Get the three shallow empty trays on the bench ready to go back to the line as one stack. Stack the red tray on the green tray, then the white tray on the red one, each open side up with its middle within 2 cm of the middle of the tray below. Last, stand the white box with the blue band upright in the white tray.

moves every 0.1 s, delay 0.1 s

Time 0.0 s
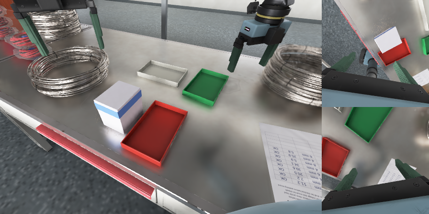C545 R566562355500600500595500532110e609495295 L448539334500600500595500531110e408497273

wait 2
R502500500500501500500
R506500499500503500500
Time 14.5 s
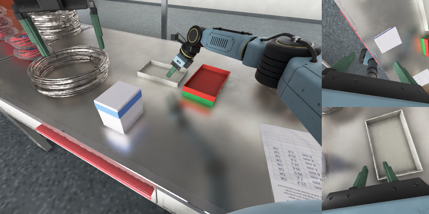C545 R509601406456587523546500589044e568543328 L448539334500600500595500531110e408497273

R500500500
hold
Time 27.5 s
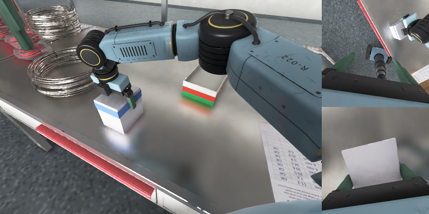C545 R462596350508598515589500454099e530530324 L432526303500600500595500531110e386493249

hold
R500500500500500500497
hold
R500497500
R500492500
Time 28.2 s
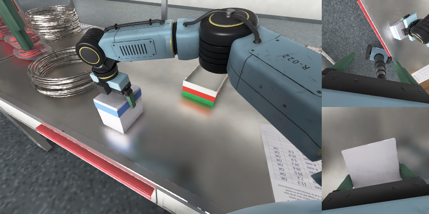C545 R462594349508599515589500454099e530529324 L432526303500600500595500531110e386493249

R503457501
R509451504
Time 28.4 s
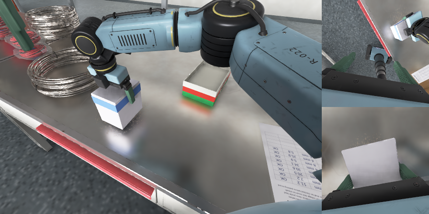C545 R462584350508598515589500454099e531523324 L432527303500600500595500531110e386493249

R517452509
R526458513500501500500
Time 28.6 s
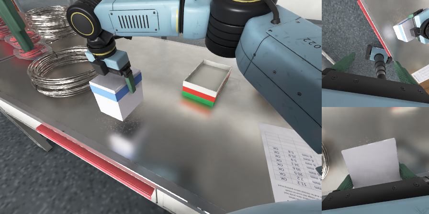C545 R466573352508598515589500454099e534518324 L432527303500600500595500531110e386493249

R534468518e529482502
R541480522500501500500e534488503
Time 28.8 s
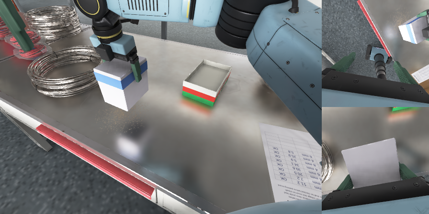C545 R473566356508598515589500454099e540514325 L432527303500600500595500531110e386493249

R545489524500502500500e537496504
R547495525e537500503
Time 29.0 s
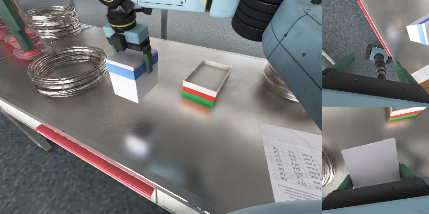C545 R480564360508598515588500453099e544513325 L432526303500600500595500531110e386493249

R546498525500501500500e534501502
R546499525500501500500e533502500
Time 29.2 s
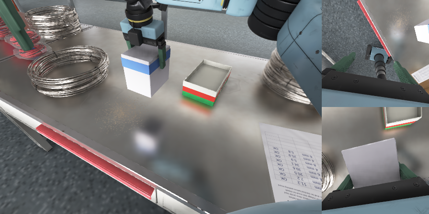C545 R493563367508598515588500452099e556513326 L432526303500600500595500531110e386493249

R546499525500502500500e531503499
R546499524e529503498
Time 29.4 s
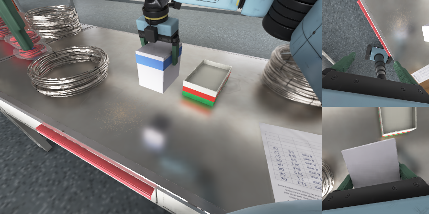C545 R503563372508598515587500451099e563514326 L432526303500600500595500531110e386493249

R546499525500501500500e527503497
R546499525500501500500e523503497
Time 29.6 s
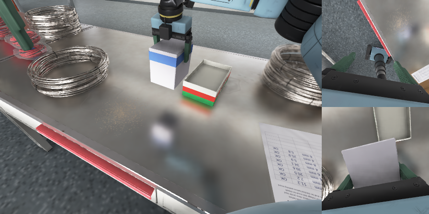C545 R513563378508598515587500450099e569515325 L432526303500600500595500531110e385493249

R546499525500502500500e520503497
R546498525e518502496
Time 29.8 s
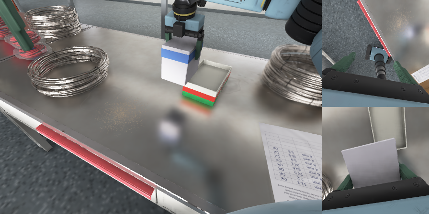C545 R521564382509599515586500450099e571515325 L432526303500600500595500531110e385493249

R546499524500501500500
R545499524500502500500
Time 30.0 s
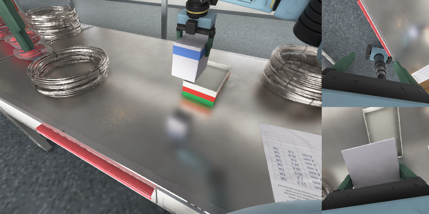C545 R533564389509599515586500449099e577516324 L432526303500600500595500531110e385493249

R542501523
R537503520
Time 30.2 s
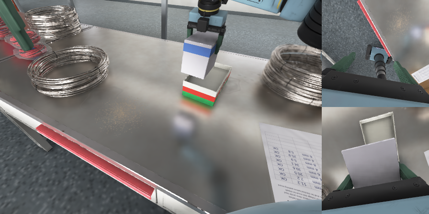C545 R543564395509599514585500447099e578518324 L432526303500600500595500531110e385493249

R531506516501501500500
R524507513
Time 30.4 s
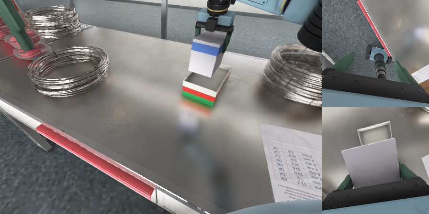C545 R550565398509599515585500447099e579519324 L432526303500600500595500531110e385493249

R515508509
R507508504
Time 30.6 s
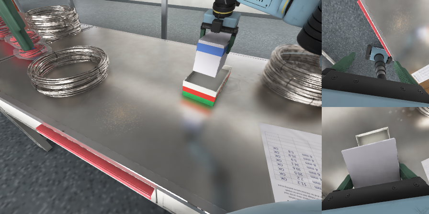C545 R554568401509599515585500447099e579521324 L432526303500600500595500531110e385493249

R503505501
R501502500
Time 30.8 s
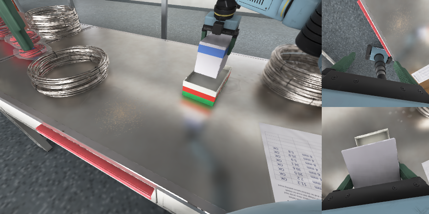C545 R554569401509598515585500447099e580521324 L432526303500600500595500531110e386493249

R500500500
hold
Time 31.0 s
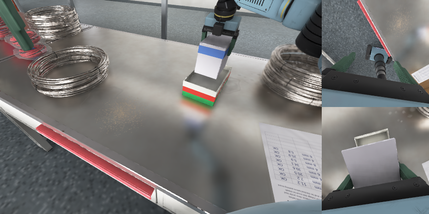C545 R555569401509598515585501447099e580522324 L432526303500600500595500531110e385493249

hold
R500500499
R499502499499500499500
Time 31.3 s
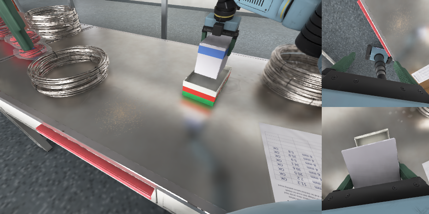C545 R555570401509598515585500447099e580522324 L432526303500600500595500531110e386493249

R499506498
R499508498
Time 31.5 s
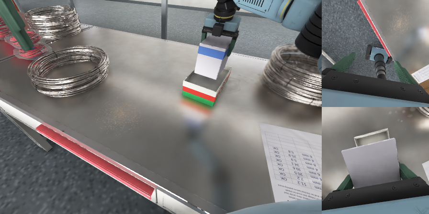C545 R554570401509598514585500447099e579522325 L432526303500600500595500531110e385493249

R500511498e503502500
R500513499e502503500
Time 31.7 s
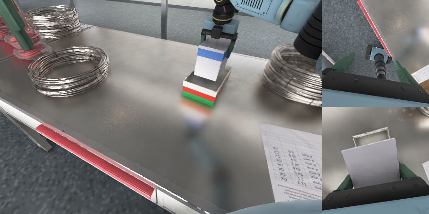C545 R554572401510599514585499447099e580523324 L432526303500600500595500531110e386493249

R499514499e502506501
R500513499e502506501
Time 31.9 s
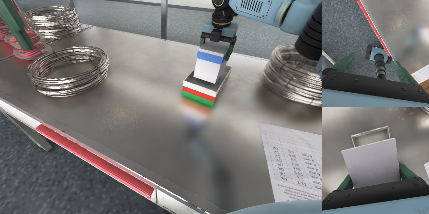C545 R554575400510598514585499447099e580523325 L432526303500600500595500531110e385493249

R500509500e501503500
R500505500
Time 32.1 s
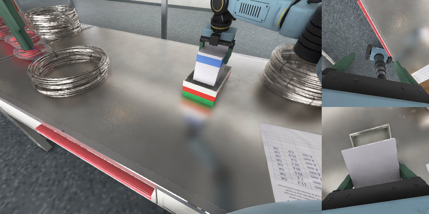C545 R554579400510598514585499447099e581525325 L432526303500600500595500531110e386493249

hold
R500501500500500500511
